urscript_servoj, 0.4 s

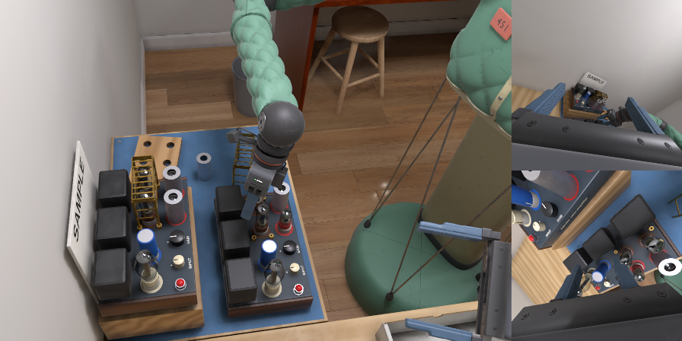R joints 70 32 -79 107 -123 83 -62, 778 -2 211, 33 11 -94, -65 -69 -31, 55. L joints -32 99 29 123 6 5 -68, 735 369 519, 74 -66 -12, -58 -71 40, 110. Torso joints 782. Base. Camera 1064 508 1061, -31 -54 -78, -89 45 4
servoj([1.2241, 0.5523, -1.3753, 1.8742, -2.1423, 1.4533, -1.0767]) # right
rq_move(128) # right
servoj([-0.5556, 1.7293, 0.5121, 2.1432, 0.1087, 0.0824, -1.1902]) # left
rq_move(0) # left
set_torso([0.782])
set_base([0.000, 0.000, 0.0000])

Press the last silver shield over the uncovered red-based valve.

servoj([1.0880, 0.6982, -1.2402, 1.9693, -2.2452, 1.4850, -0.4241]) # right
servoj([-0.5590, 1.7292, 0.5143, 2.1415, 0.1095, 0.0836, -1.1911]) # left
set_base([0.000, 0.000, -0.0003])
